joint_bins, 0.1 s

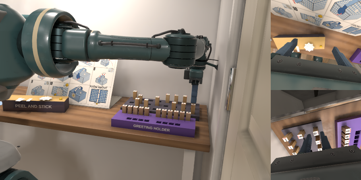R joints 81 84 -82 77 89 -89 84, 399 -590 82, 0 0 -100, -100 1 0, 28. L joints 99 12 -89 105 -80 90 -87, 356 -26 148, -1 0 -100, 0 -100 0, 110. Torso joints 344. Base. Camera -530 -570 353, 94 22 -26, 23 -97 3

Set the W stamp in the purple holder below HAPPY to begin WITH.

126 128 127 128 128 131 128 66 128 128 128 128 128 128 128 255 128 128 128 128
